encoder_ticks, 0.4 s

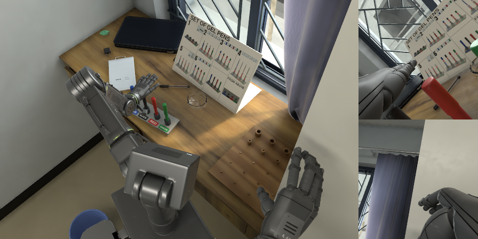R joints 54 143 14 123 -6 22 -153, 235 -121 1640, 53 74 -42, 65 -3 76, 81, tips 13 -10 103, 18 89 104, 3 90 105, -11 90 102, -24 88 86. L joints 23 111 -92 102 126 43 -6, 281 668 999, 38 27 -88, -73 -51 -47, 23, tips 47 -87 62, 22 -121 81, 4 -126 89, -15 -122 82, -34 -103 72. Torso joints 841. Base. Camera 5 -276 2165, 22 53 -82, 87 -49 -8
2666,3676,2210,3446,1979,2294,306,81,13,-10,103,18,89,104,3,90,105,-11,90,102,-24,88,86,2306,3308,999,3207,3485,2539,1977,23,47,-87,62,22,-121,81,4,-126,89,-15,-122,82,-34,-103,72,841,0,0,2048

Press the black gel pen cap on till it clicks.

2665,3677,2210,3446,1979,2294,306,81,13,-10,103,18,89,104,3,90,105,-11,90,102,-24,88,86,2307,3272,1009,3163,3487,2526,1978,23,47,-87,63,22,-121,81,4,-129,86,-15,-122,82,-34,-103,71,841,0,0,2048
